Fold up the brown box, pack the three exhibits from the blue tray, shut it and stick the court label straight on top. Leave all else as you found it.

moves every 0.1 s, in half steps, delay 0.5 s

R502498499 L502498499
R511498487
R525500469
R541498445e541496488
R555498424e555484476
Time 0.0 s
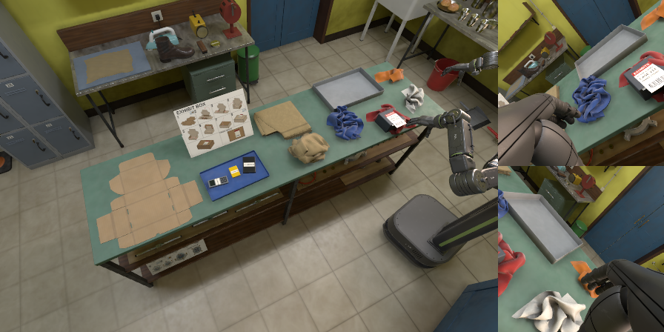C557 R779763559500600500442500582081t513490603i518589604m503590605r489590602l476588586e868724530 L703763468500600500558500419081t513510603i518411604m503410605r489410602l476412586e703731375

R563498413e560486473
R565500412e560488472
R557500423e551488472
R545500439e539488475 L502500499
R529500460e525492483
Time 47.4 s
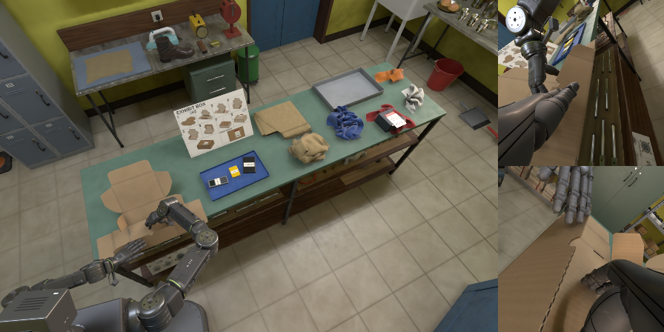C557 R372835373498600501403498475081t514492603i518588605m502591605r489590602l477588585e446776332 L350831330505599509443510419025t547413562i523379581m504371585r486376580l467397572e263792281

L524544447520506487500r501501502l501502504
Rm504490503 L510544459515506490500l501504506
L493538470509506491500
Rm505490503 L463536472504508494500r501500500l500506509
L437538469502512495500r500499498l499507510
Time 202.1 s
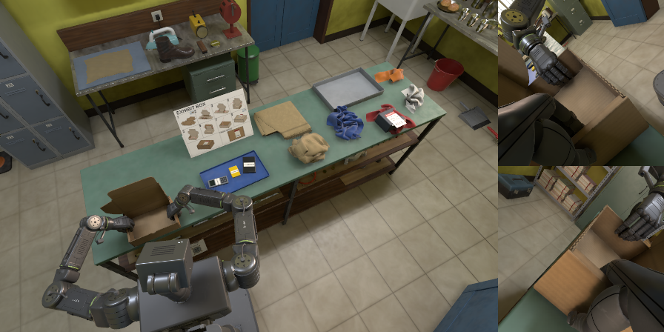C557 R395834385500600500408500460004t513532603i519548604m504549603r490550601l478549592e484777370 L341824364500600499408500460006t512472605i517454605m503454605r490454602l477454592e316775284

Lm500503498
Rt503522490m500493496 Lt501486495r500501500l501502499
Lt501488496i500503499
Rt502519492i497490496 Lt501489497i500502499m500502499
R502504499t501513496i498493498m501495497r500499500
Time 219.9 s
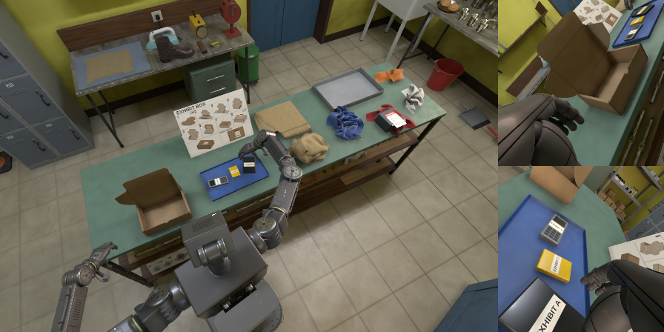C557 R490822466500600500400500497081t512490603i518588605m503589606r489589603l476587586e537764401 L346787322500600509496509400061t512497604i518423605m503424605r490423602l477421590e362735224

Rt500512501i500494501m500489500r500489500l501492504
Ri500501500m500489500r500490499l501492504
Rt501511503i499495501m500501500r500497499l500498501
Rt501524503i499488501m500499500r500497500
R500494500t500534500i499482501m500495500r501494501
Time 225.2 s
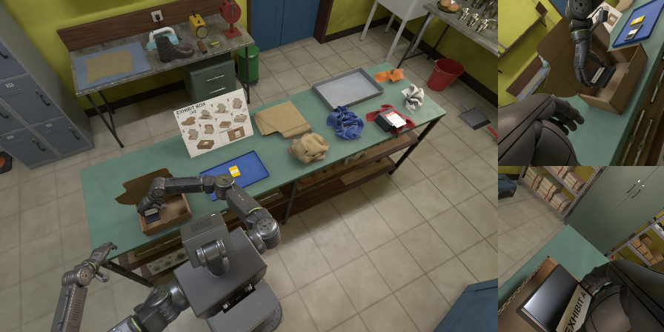C557 R368810382500600500406500466070t512498605i518580605m503580606r489580603l477578590e464767393 L346788322501600509496509400061t512497604i518423605m503424605r490423602l477421590e363735224

R504572498
R504572500
R504568498
R504556498
R504542498
R504532498t500530500r501495500
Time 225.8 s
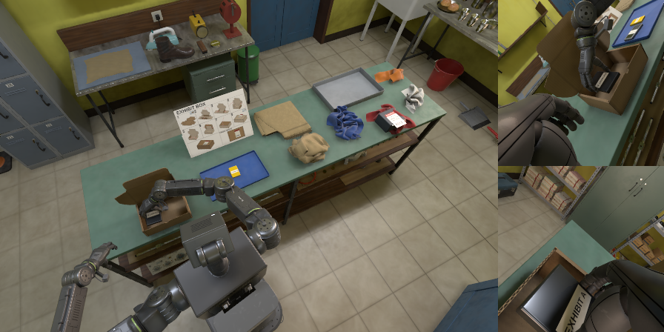C557 R368818382500600500406500465070t512498605i518580605m503580606r489580603l477578590e464770391 L346788322501600509496509400061t512497604i518423605m503424605r490423602l477421590e363735224

R503526501t500523501i500485501m500494500r500496500
Rt500508501i500495501m500498500r500499500
Rt500499500i500501500m500501500r499500500
R504502498t500499500i500501500m500501500r500501500l500501499
Rt500499500i500502500m500502500r500502500l500502499
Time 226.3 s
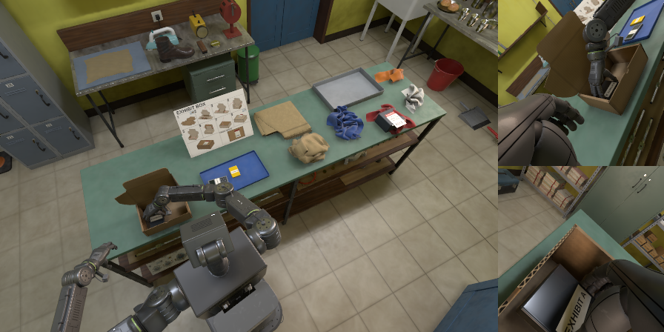C557 R368831382501600500406501465070t512498605i518580605m503580606r489580603l477578590e463777387 L346788322501600509496509400061t512497604i518423605m503424605r490423602l477421590e363735224

Ri500502500m500502500r500503500l500503499
Rm500502500
hold
R502492499
R503468501e501482511
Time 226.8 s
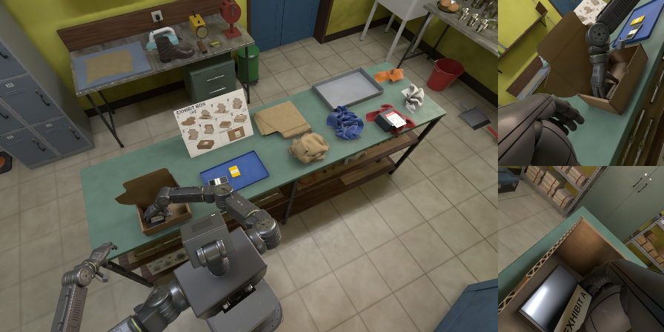C557 R368834382500600500406500466075t512495605i518582605m503582606r489581602l477578591e463779386 L346788322501600509496509400061t512497604i518423605m503424605r490423602l477421590e363735224

R503442501e503470519
R504420500m500501500l500501500e504460525
R505410497t500499500i500502500m500502500r500502500l500505498
R511412495r501502500
R516422492t500498500r501502500
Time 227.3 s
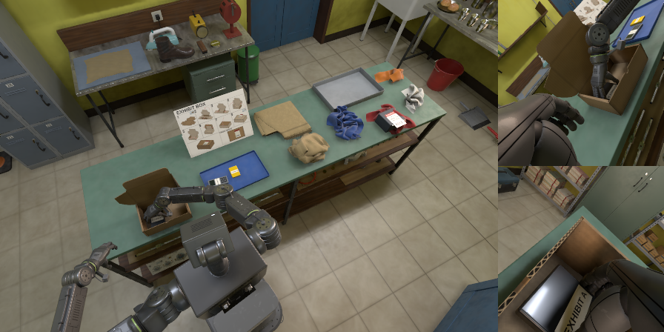C557 R368834382500600500406501466077t512494605i518584605m503584606r489584602l477581589e463779386 L346788322501600509496509400061t512497604i518423605m503424605r490423602l477421590e363735224

R529436492498504501500
R546452492498510501500
R574466496498518501500
R600476498500524500500
R622482500499532498500e612494551
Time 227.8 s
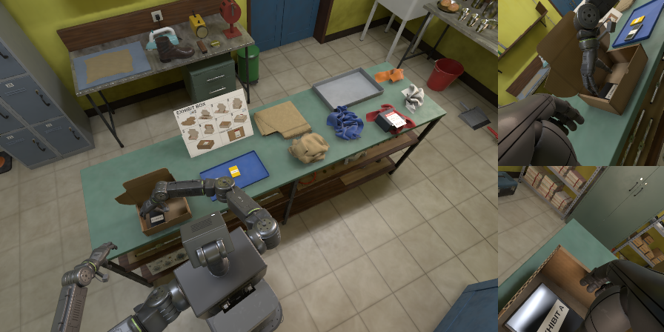C557 R369817382500600501406500466079t512494605i518586605m503585606r489585602l477585587e464771391 L346788322501600509496509400061t512497604i518423605m503424605r490423602l477421590e363735224

R632488504499540498500
R633492514499550498500
R630496525497560499500
R633500540497572499500
R637502548499582498500e618500507
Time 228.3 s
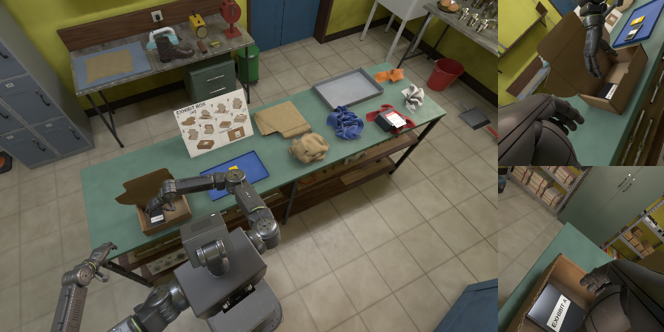C557 R382808381499600501403499476080t512493604i518586605m503586606r490586602l477586587e476768399 L346788322501600509496509400061t512497604i518423605m503424605r490423602l477421590e363735224

R631504554499582498500t500503501i500497501e607476506
R617504557499576498500t501500500i500499500m500499499r500499500l500501500e593456506
R597504565499564498500t500503501i500497501m500499500l500499501e577460501
R579506574499554498500t500511502i500494501m500496500r500497500l500496502e563468497
R568510593499552498500t500502500i500499500m500499500r500497500l500497501e560476494
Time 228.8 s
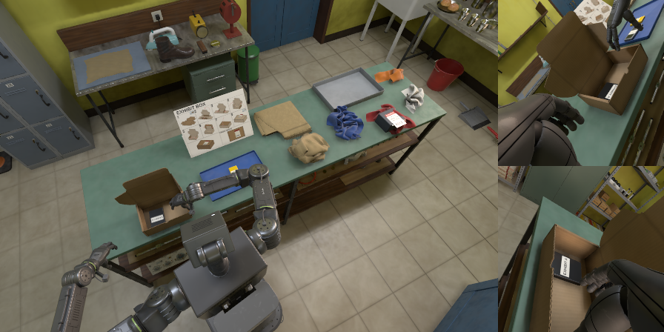C557 R410807385499600500402499518080t512493604i518586605m503586606r490586602l477586587e502769406 L346788322501600509496509400061t512497604i518423605m503424605r490423602l477421590e363735224

R568514614501552497500t500508501i500497500m500497500r500495500l500496502e556482491
R570516631502556499500t500495499i500503499r500499500l500501500e553488489
R571516639502558499500t500499499i500498499m500495500r500496500l500497501
R570516635502556499500m500495500r500496500
R563514623502552499500i500497500m500495500l500496502
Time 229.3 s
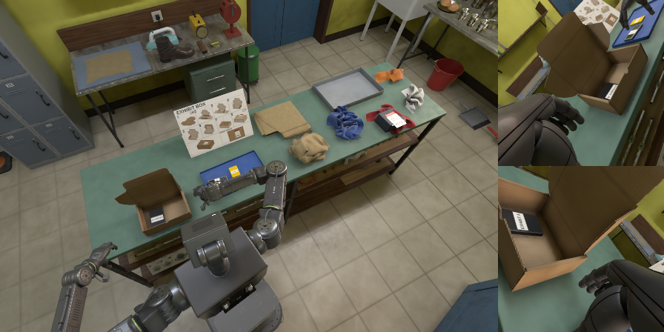C557 R432808399499600500423500564069t512500606i518580607m503583605r490584602l477583588e522763406 L346788322501600509496509400061t512497604i518423605m503424605r490423602l477421590e362735224

R550512598502542499500t500502499i500497500r500498500
R538508570502530499500t500502500i500499500m501500500
R524504542500518500500t500509501i500495500m500497500
Rt500502500i500499500m500500499
Rt500507500i500497500m500498500
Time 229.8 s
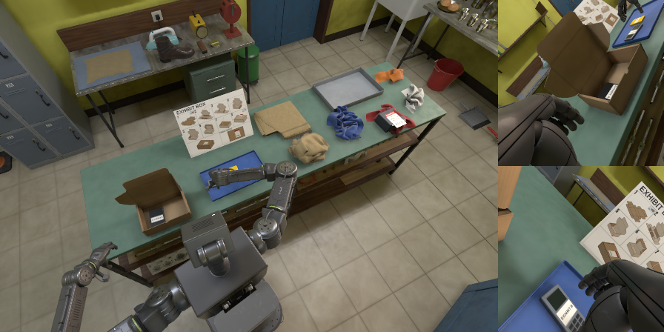C557 R446811426500600500455500589066t513499605i518579605m503578605r490578602l478578591e533760404 L346788322501600509496509400061t512497604i518423605m503424605r490423602l477421590e362735224

Rt500497499i500501500m500501500
hold
hold
hold
hold
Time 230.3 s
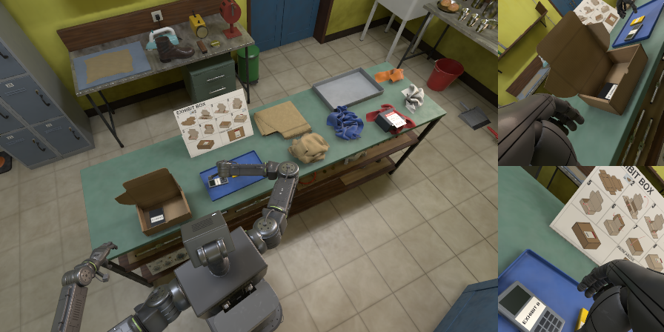C557 R453813438500600499471501596057t513505605i518575606m503575605r490577602l477578591e535760403 L346788322501600509496509400061t512497604i518423605m503424605r490423602l477421590e362735224

R499500498
hold
hold
hold
R490524494
R478548489
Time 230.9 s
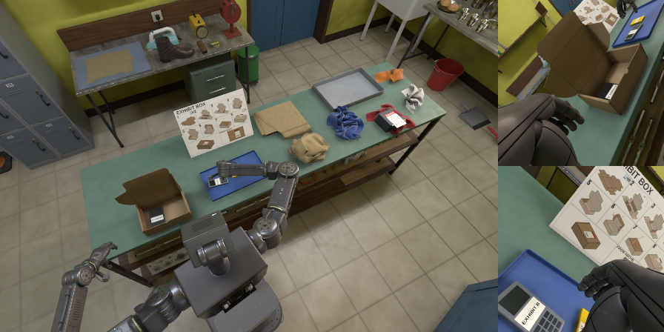C557 R453813438500600499471501596061t513502604i518576606m503576605r490577602l477578591e534760403 L346788322501600509496509400061t512497604i518423605m503424605r490423602l477421590e362735224

R469568484e463528506
R467572483
R476566488
R487556493
R495548496
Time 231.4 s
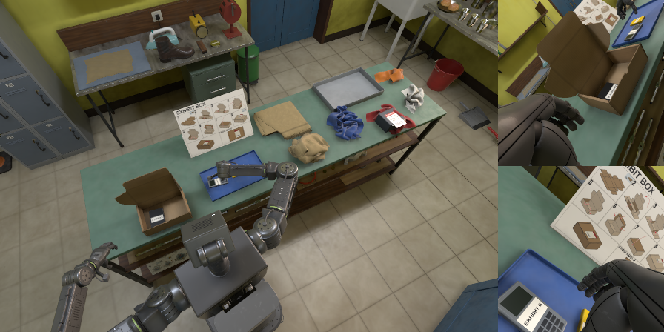C557 R451815438500600500471501596061t513502604i518576606m503576605r490577602l477578591e534761404 L346787322501600509496509400061t512497604i518423605m503424605r490423602l477421590e362735224

R501544497t500504500i500498500m500497500r500498500l500497501
R502530499t500509500i500493500m500492500r500492500l500492501
Rt500512500i500489500m500488500r500488500l500489501
Rt500504500i500499500m500499500r500493500l500496500
Rt501514499i500494500m500497500r500495500l500497500
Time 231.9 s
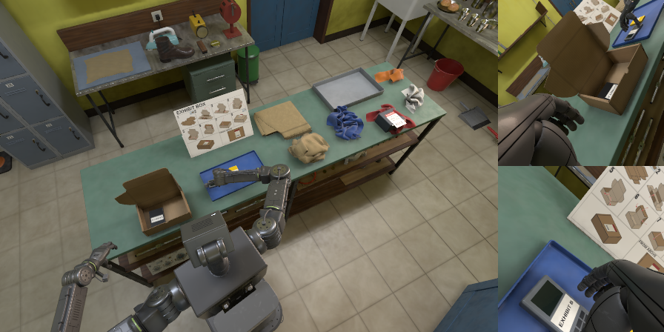C557 R446828436500600499471501596061t513502604i518576606m503576605r490577602l477578591e527767404 L346788322501600509496509400061t512497604i518423605m503424605r490423602l477421590e362735224

Rt502526495i500489499m500495499
R502494499t502533491i499483497m500491498r500495499
R502468499t502531491m500491498r500494499
R501440497t502532490i499480496m500488497l500497500
R498422492t501532490e506468508
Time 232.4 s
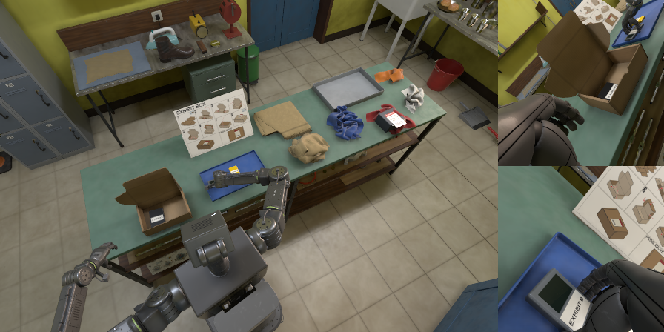C557 R446834436500600499471501596047t513510604i518569606m503569605r490568602l477569592e526770404 L346788322501600509496509400061t512497604i518423605m503424605r490423602l477421590e362735224

R496420484t501530491i500481497m501489498e505466509
R489430470500498500500t500528492i501483497m501490498e494466510
R482442451500496500500t499525494i501486498m501492499r501496499e486462512
R467452423500494500500t499522495i500487499e468454516
R457458394500492500500t499521496m500493499e452444520
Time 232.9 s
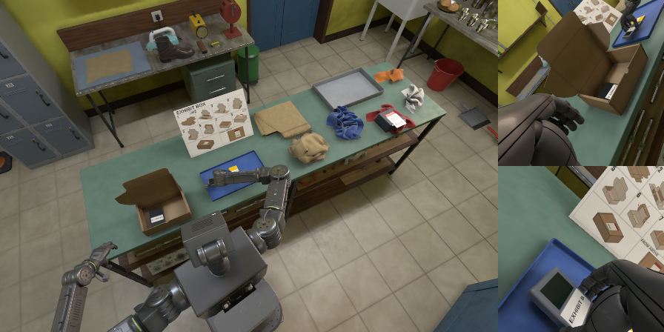C557 R446828436500600500471500596042t514514605i517569605m503568605r489567602l477566592e527769404 L346788322501600509496509400061t512497604i518423605m503424605r490423602l477421590e362735224

R446460373500490500500t499519496i500489499r500497500e422422522
R444460365500490500500t499519496m500494499e397396519 Le498504501
R446464377499490498500t499519496i500490498e387390509
R449470396499492498500t500522495i500488498m500493499e388402497
R444480417499494498500t500526494i499486498m500492499r500496499e387418486
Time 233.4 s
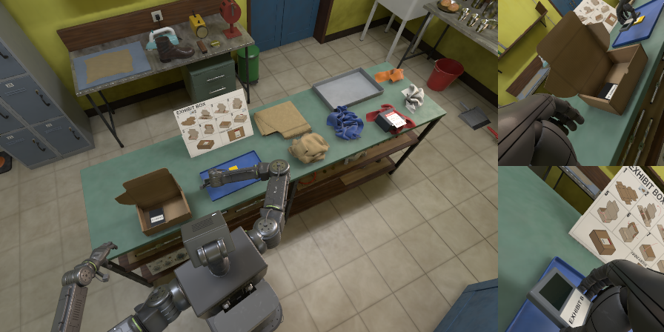C557 R441815426500600500469500595043t513513605i518568606m503568605r490567602l477564592e525761406 L346788322501600509496509400061t512497604i518423605m503424605r490423602l477421590e362735224

R430486430499494498500t501527493m500492498e382428476
R408492439e367432460
R390494444e359434444
R382496450500498500500e366450436
R386498458501496502500e387480441
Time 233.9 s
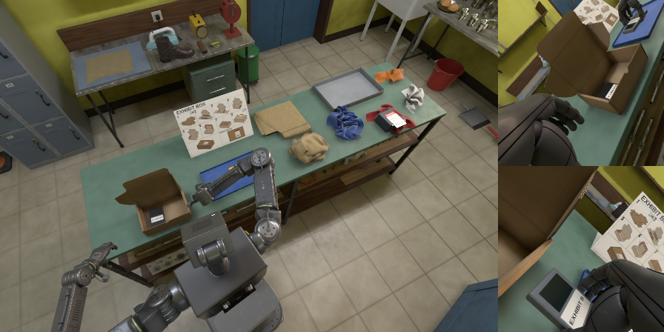C557 R430808402499600501463499593043t512512605i518568605m503568605r490568602l477564592e506742409 L346788322501600509496509400061t512497604i518423605m503424605r490423602l477421590e362735224

R404504475t501525494e416506455
R423510495499498503500e441518469
R443516516t500524494i500487498
R456520527t500523495
R473514523
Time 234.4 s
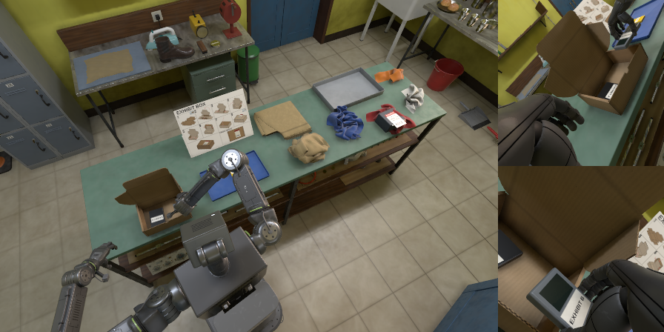C557 R407807388501600500460500592042t512513604i517568606m503568605r489568602l477564592e477728401 L346788322501600509496509400061t512497604i518423605m503424605r490423602l477421590e362735224

R489508513t500522495i500488498m501493499
hold
hold
hold
R503498501
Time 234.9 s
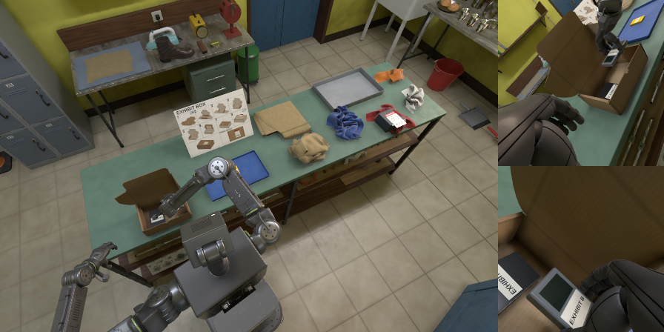C557 R392810389501600500459500591042t512513605i517568605m503568605r489567602l477564592e464730394 L346788322501600509496509400061t512497604i518423605m503424605r490423602l477421590e362735224

R503514501
R503540501
R503568501
R503586501e481554494
R504586500e484562495
R504574498e493564499
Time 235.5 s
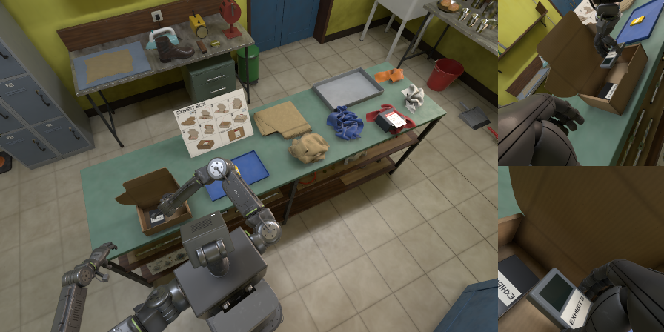C557 R391811390500600500459500591043t512513605i518568605m504568605r489567602l477564592e464732394 L346788322501600509496509400061t512497604i518423605m503424605r490423602l477421590e362735224

R504558498e501562502
R504544498e500550500
R504530500t500512498i500494499m500496499r500498500e499528498
R504516498t500501500i500500501m500499500r500499500
Rt500499500i500501500m500501500r500501500l500501500
